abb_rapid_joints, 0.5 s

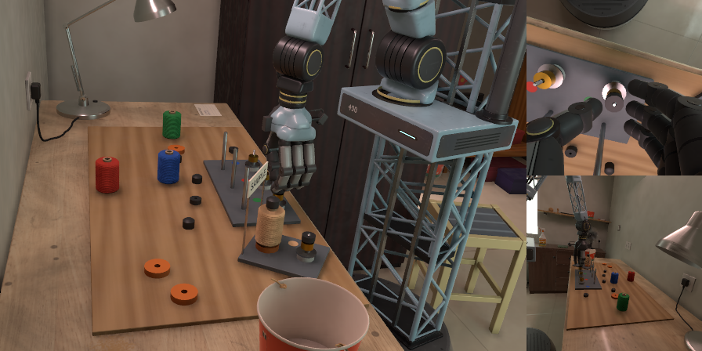R joints -3 22 7 139 -9 20 -68, 476 70 98, 1 -1 -100, 4 100 -1, 30, tips 0 -28 176, 30 25 178, 0 26 178, -30 26 178. Torso joints 526. Camera 1171 1009 623, -52 -75 -41, -85 52 11
MoveAbsJ [-3.2,21.7,7.4,138.7,-9.5,19.7,-68.5], vmax, fine, tool0;
g_MoveTo 30.1;
Set_thumb [0.0,-27.7,176.0];
Set_index [30.3,25.3,177.7];
Set_middle [0.0,25.7,177.9];
Set_ring [-30.3,25.5,178.1];
Set_torso [526.2];

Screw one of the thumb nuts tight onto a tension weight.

MoveAbsJ [10.8,23.2,22.8,138.8,-25.5,21.0,-114.6], vmax, fine, tool0;
g_MoveTo 30.0;
Set_thumb [0.0,-27.7,175.6];
Set_index [30.3,25.1,177.7];
Set_middle [0.0,25.8,177.9];
Set_ring [-30.3,24.9,178.1];
Set_torso [527.1];
